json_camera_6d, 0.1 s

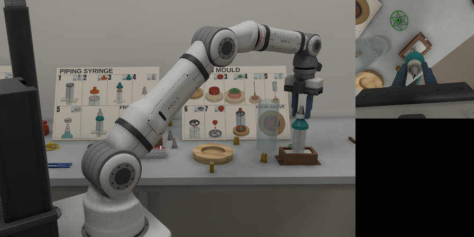R 404 -16 1284, 2 95 30, 77 18 -61, 33. Base. Camera 1405, -1 -95 -30
{"arm": {"position": [0.404, -0.016, 1.284], "rotation": [0.633, -0.242, 0.735, 0.774, 0.178, -0.608], "gripper": 0.033}, "base": [0.000, 0.000, 0.000]}

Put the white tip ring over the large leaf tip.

{"arm": {"position": [0.404, -0.014, 1.284], "rotation": [0.717, -0.220, 0.662, 0.697, 0.204, -0.687], "gripper": 0.027}, "base": [0.000, 0.000, 0.000]}
